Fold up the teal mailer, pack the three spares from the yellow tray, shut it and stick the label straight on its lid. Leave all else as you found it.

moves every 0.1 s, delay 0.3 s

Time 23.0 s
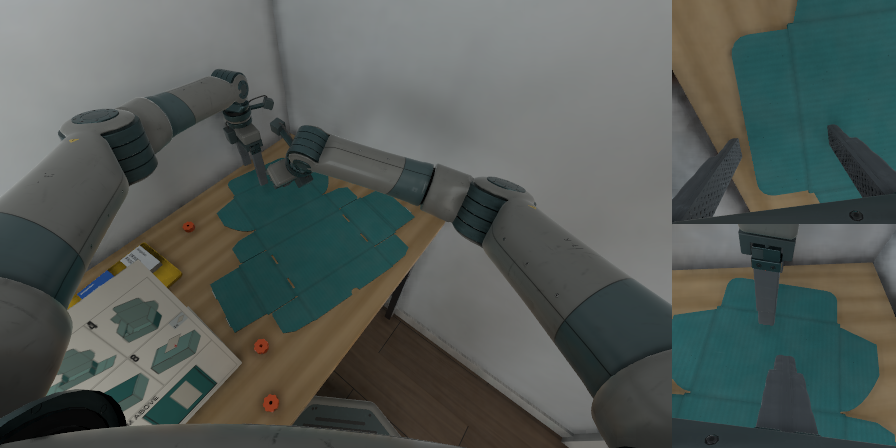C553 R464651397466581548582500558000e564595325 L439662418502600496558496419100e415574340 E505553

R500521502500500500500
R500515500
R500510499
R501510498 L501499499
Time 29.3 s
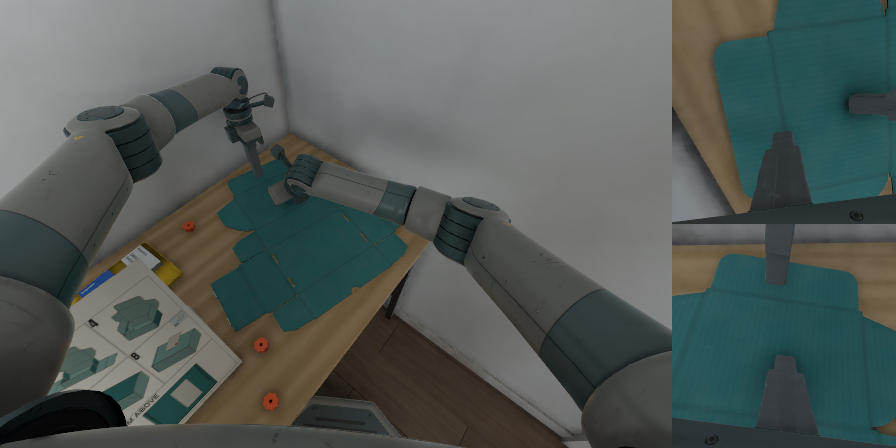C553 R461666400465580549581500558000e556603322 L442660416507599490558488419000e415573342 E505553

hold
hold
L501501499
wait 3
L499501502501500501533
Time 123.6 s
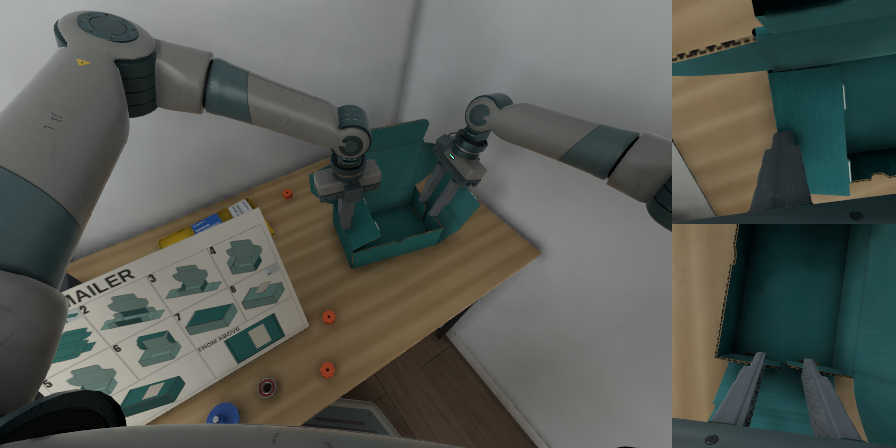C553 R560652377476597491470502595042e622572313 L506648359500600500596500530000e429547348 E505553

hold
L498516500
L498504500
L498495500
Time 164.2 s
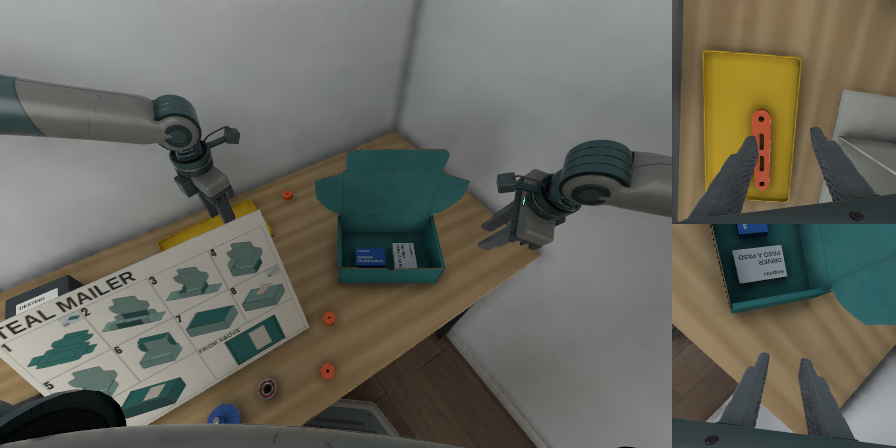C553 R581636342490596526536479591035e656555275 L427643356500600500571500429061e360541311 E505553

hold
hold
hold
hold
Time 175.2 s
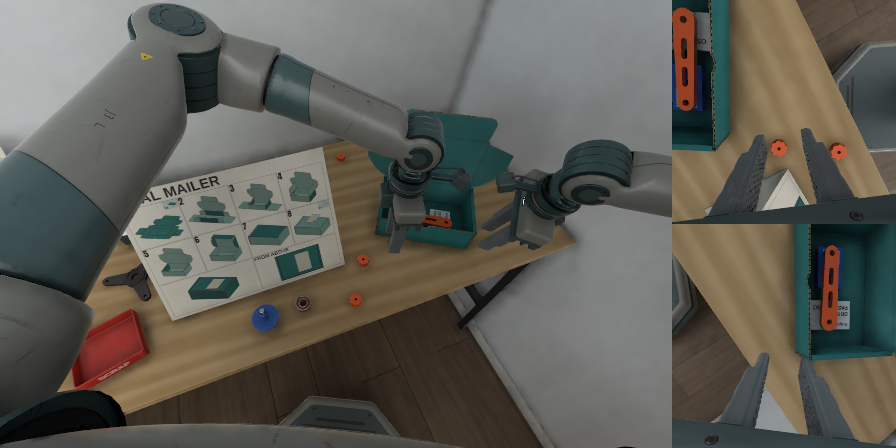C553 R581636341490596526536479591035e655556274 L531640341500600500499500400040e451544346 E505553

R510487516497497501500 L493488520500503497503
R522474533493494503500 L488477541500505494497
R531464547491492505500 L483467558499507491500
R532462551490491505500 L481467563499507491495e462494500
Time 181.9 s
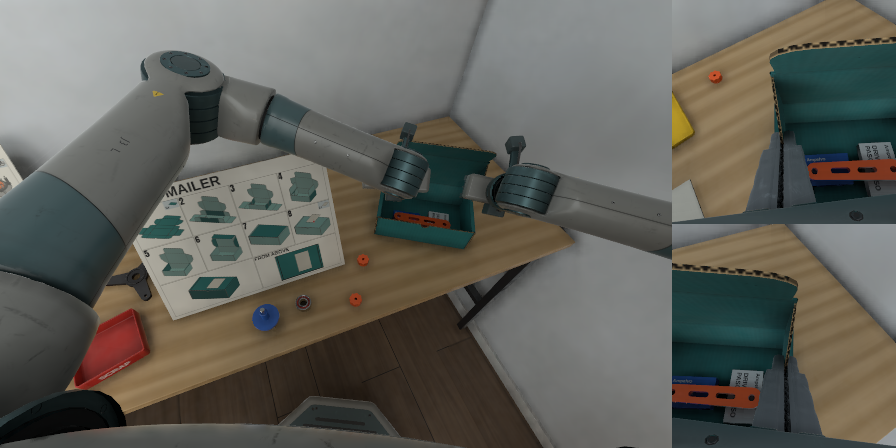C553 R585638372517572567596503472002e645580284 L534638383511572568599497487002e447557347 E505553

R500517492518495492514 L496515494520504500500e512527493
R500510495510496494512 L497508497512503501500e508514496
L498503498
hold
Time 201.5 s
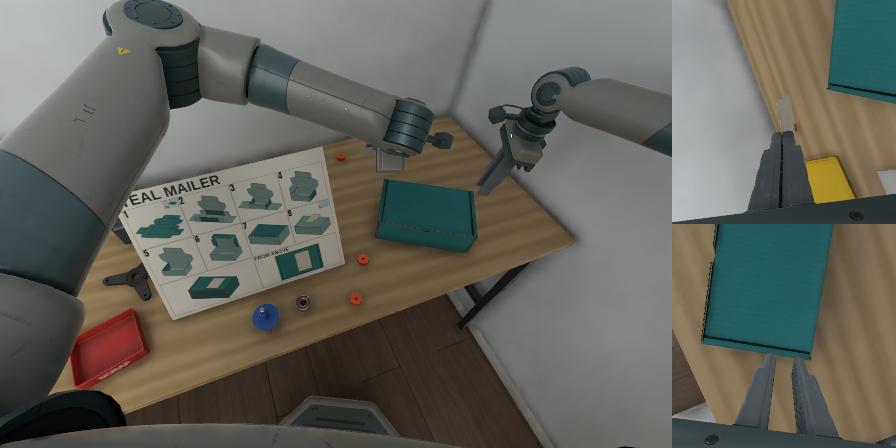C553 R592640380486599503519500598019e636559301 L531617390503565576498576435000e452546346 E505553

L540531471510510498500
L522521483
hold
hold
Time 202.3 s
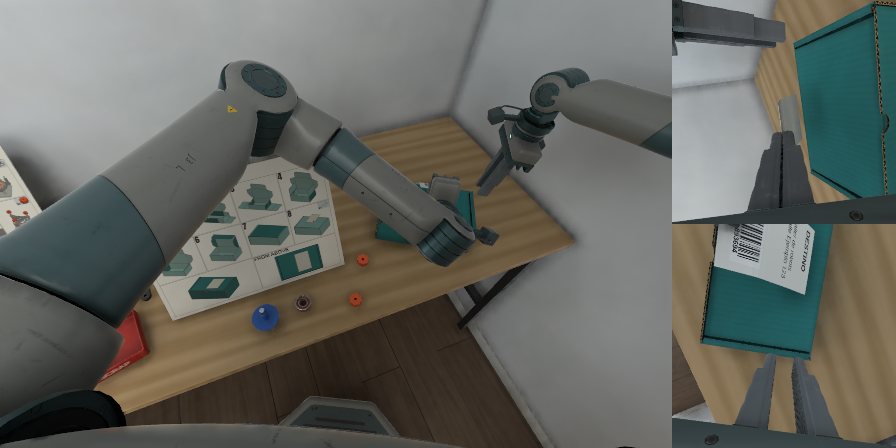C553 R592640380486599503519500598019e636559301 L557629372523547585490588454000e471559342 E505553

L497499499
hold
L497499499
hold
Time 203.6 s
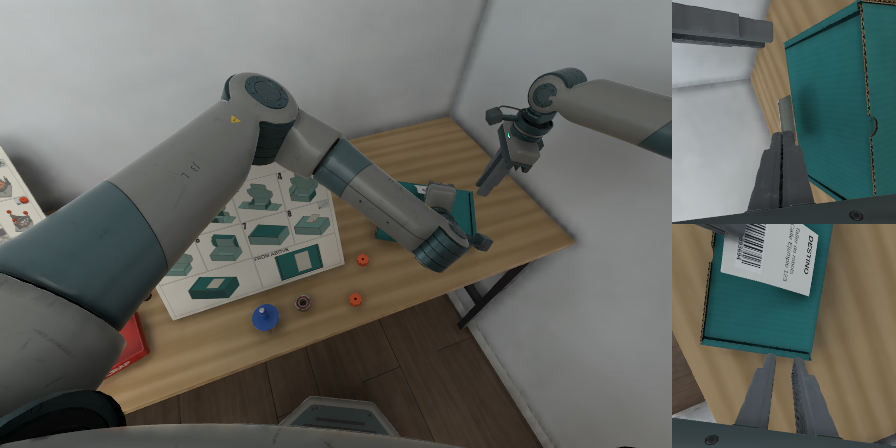C553 R589640380491600503520499598019e633559304 L556636372523546586491589455000e471566341 E505553

R447511509 L498519491507500499500e499539490
R455515508 L499518493506500499500e497537490
R465520505 L498517495506500499500e498532490
R478523502 L498511496
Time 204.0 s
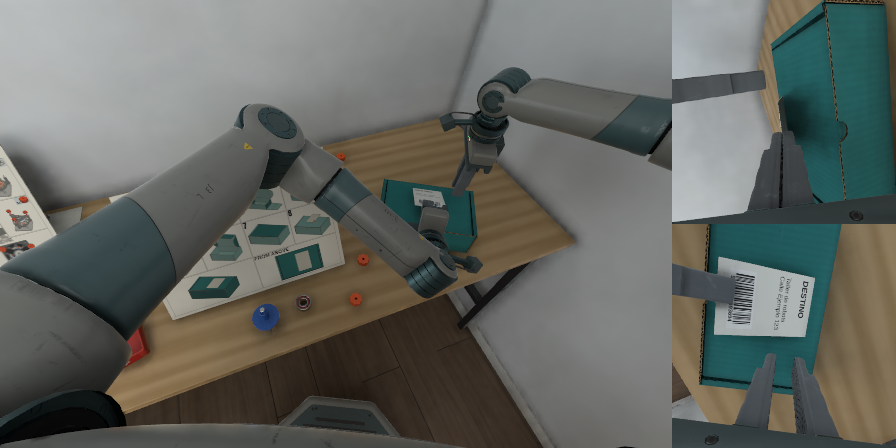C553 R575642382501600504521496598019e625558312 L556642369524538589492593463000e473574339 E505553

R489523501
R497516499
R499508499
L500497498
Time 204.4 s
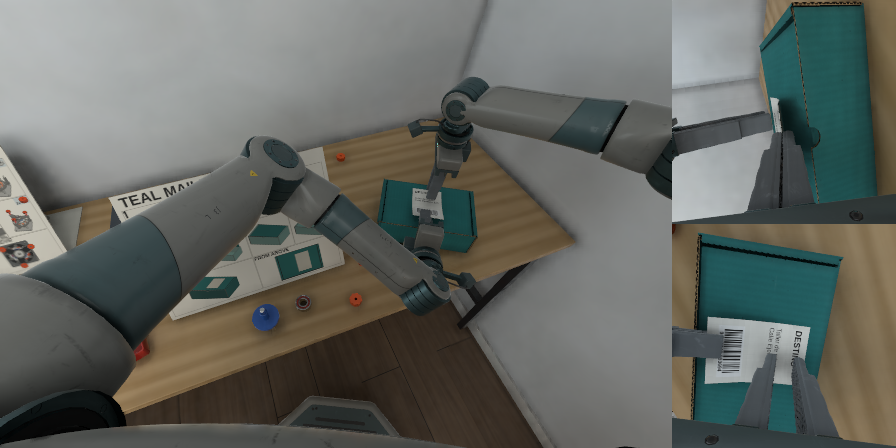C553 R562648384501600504521496598019e616562318 L556648367525531592493595469000e472585336 E505553

L500495498500500500514
L500494498500500500511
L499496498
hold
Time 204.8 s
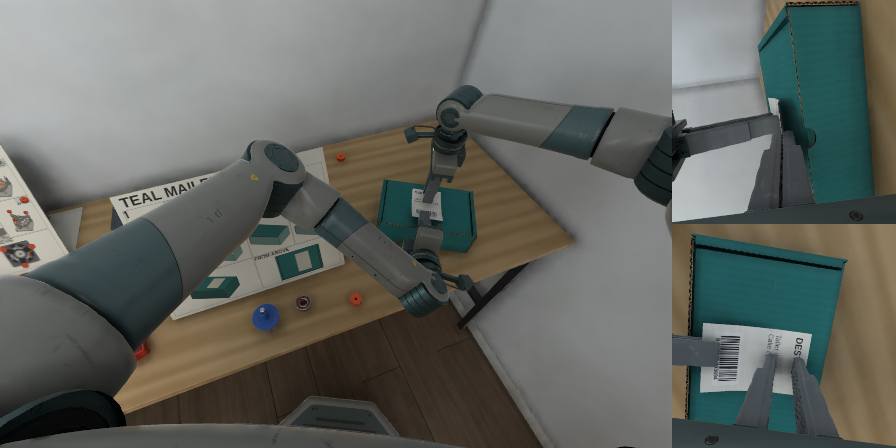C553 R562651385501600504521496598020e614564319 L556649368525531592493595470000e472585336 E505553

L499499500
L498498495
R499504499 L497496487
R499497498 L495491476
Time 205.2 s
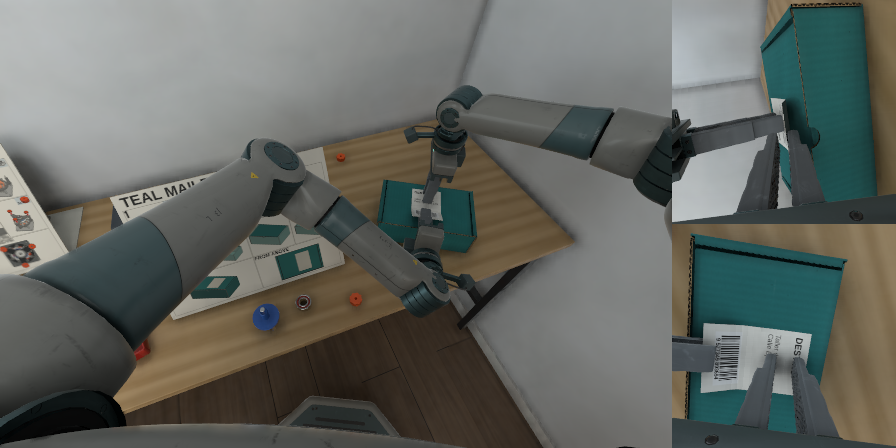C553 R562651385501600504521496598019e614564319 L556648367525531592493595470011e472585336 E505553

R498489495 L490486469498499500503
R496484484 L473478468488497503500e483485511
R493482472 L453470471477495506509e462471520
R492490461 L436466478469495508500e439461526
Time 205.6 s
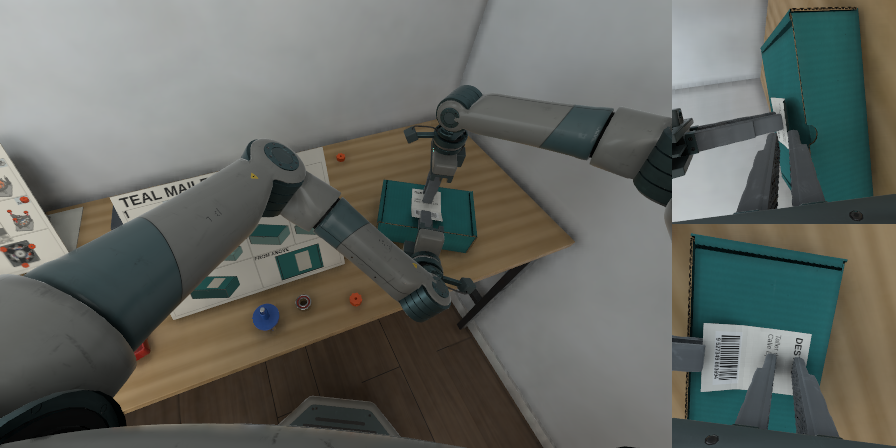C553 R561651385501600504521496598019e614564319 L555647364525531592493595470011e472585336 E505553

R491501460 L429467482465497508508e423459524
R493513471 L426470487464498507500e415460518
R496519484 L425471488463498507509
R499516494 L425470488463498507500
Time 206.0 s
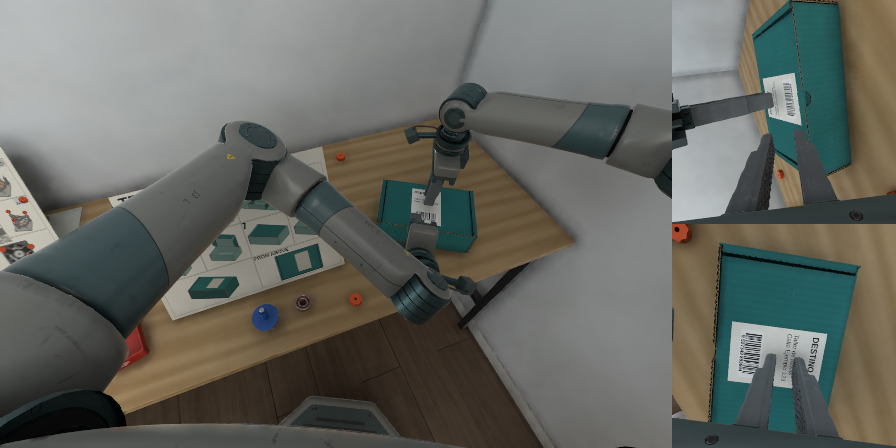C553 R559647375501600505521495598019e620561315 L539637353518555581489583446031e455575343 E505553

R499507497 L429470488465498506500
R499493498 L450477490475498503500
R501481498500500500505 L473488493
R510460495501500500500e511476495
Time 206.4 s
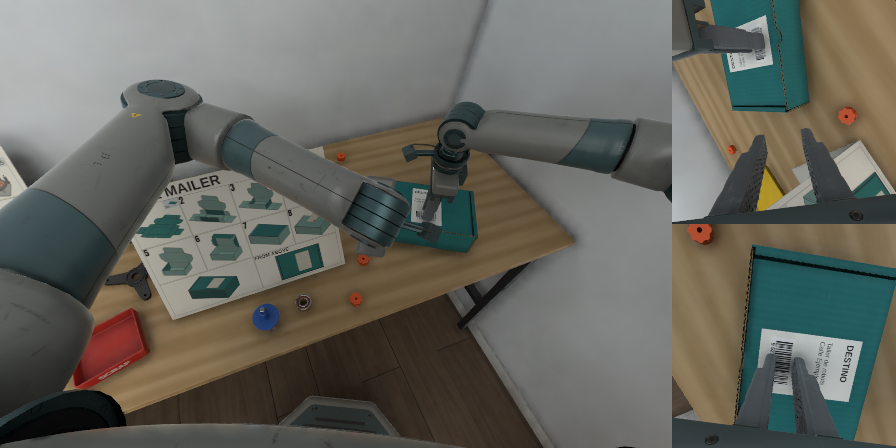C553 R558651370501600505521495598019e622564314 L518628350511582556485557419040e433564346 E505553

R522445491502500499507 L498498499499500501500
R539445484503501499500
R552454477503503500505
R562466474502504500500
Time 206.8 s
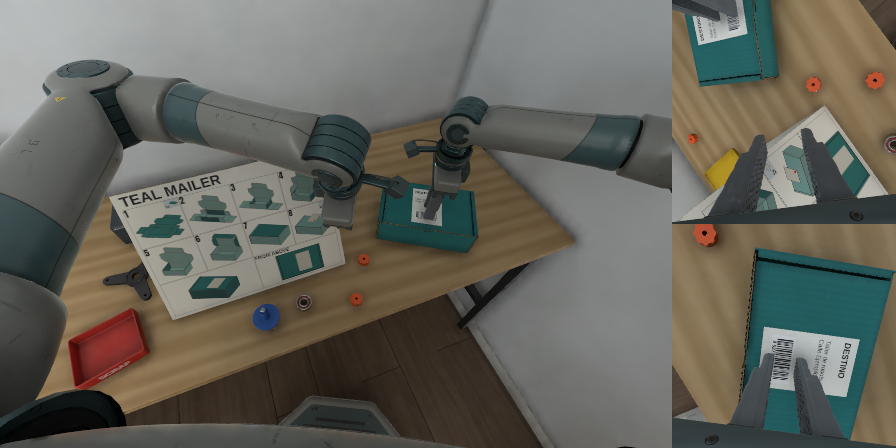C553 R559646369501600505521495598024e624561313 L506623348508593537485538409040e419559345 E505553

R568474473501505500505
R569478473501505500500e544489447
R566480474501505500500e539490446 L499500499
R546486480
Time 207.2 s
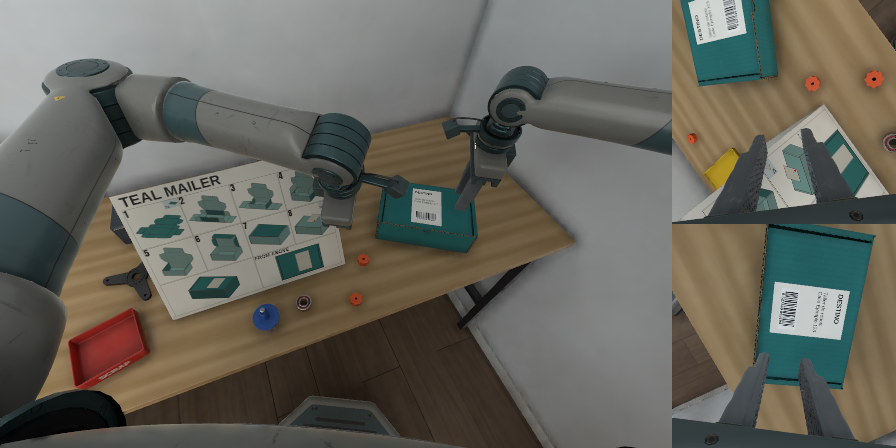C553 R575630363501600509523491597035e637552301 L505623348508593537484537409040e419558345 E505553

R524492489
R506496496500501499500
hold
hold
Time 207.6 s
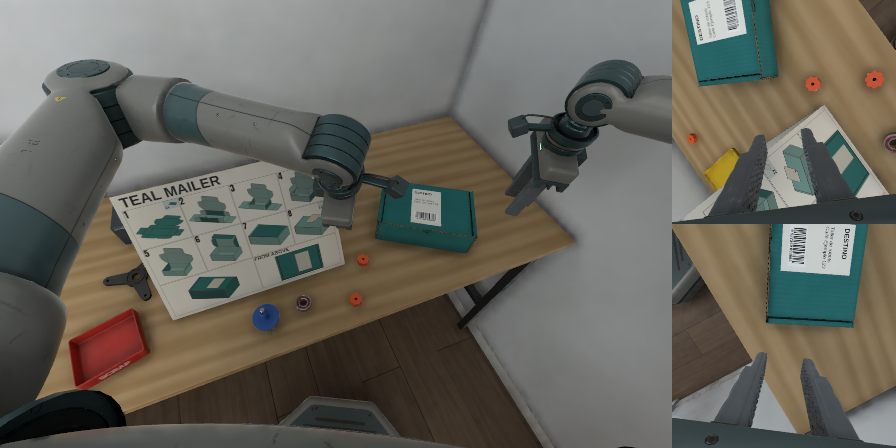C553 R597624355501599510528490595040e651549283 L505623348508593537484537409040e418559345 E505553

hold
hold
hold
R498499499 L499499498
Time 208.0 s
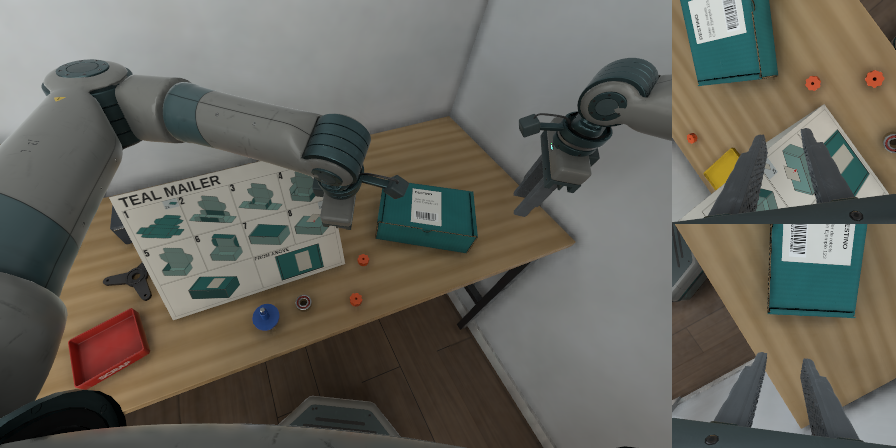C553 R598623354502599510529490595040e652548282 L505623348508593537484537409040e418559345 E505553

L499499498
hold
hold
hold
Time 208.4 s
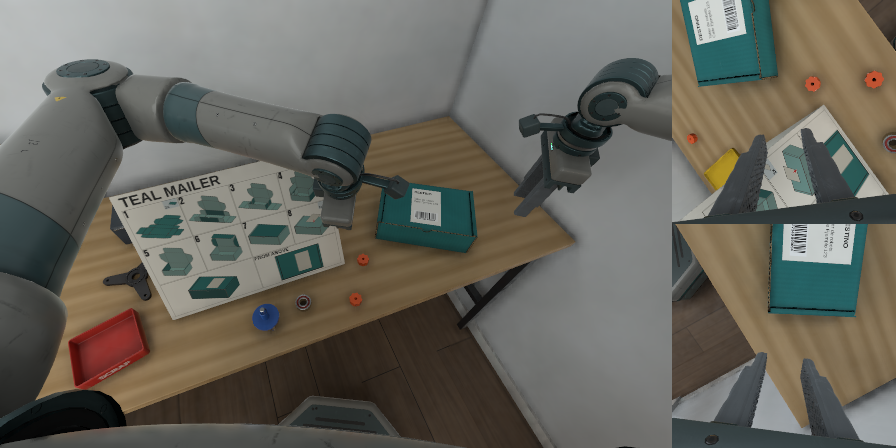C553 R598623354502599510529490595040e651548282 L505623348508593537484537409040e418558345 E505553

hold
hold
hold
hold
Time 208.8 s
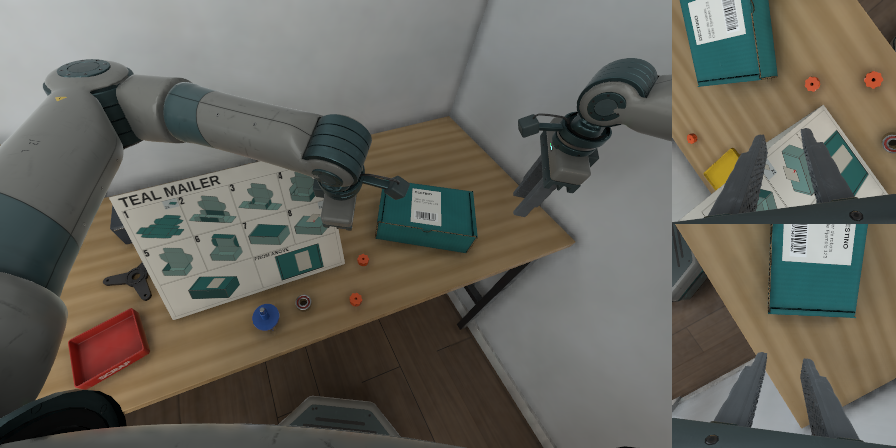C553 R598623354502599510529490595040e651548282 L505623348508593537484537409040e419558345 E505553

hold
hold
hold
hold
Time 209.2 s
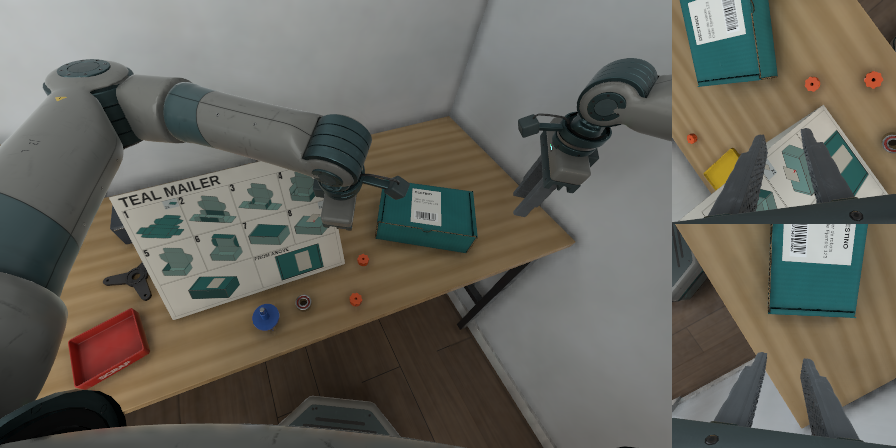C553 R598623354502599510529490595040e651548282 L505623348508593537484537409040e419558345 E505553

done
